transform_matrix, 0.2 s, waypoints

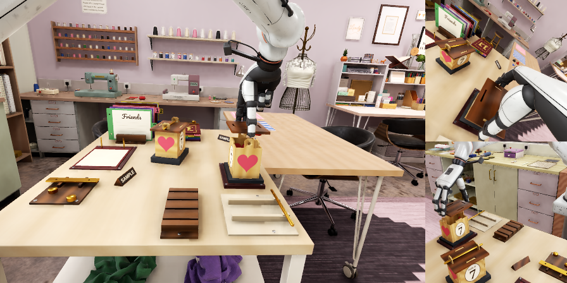R 717 -377 1027, -1 2 -100, 100 -1 -1, 136, tips 22 -11 177, 33 146 178, 9 146 178, -14 60 80, -31 59 72. Base. Camera 14 -219 1194, 95 -8 -31, -6 -100 5
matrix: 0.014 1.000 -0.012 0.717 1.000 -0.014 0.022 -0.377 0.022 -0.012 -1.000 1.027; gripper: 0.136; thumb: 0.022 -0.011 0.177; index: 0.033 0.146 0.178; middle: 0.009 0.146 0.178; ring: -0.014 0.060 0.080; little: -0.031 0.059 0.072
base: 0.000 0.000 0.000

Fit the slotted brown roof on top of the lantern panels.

matrix: 0.016 1.000 0.004 0.731 1.000 -0.016 0.015 -0.381 0.015 0.003 -1.000 1.015; gripper: 0.121; thumb: 0.022 0.008 0.181; index: 0.033 0.134 0.181; middle: 0.009 0.138 0.179; ring: -0.014 0.061 0.080; little: -0.030 0.059 0.072
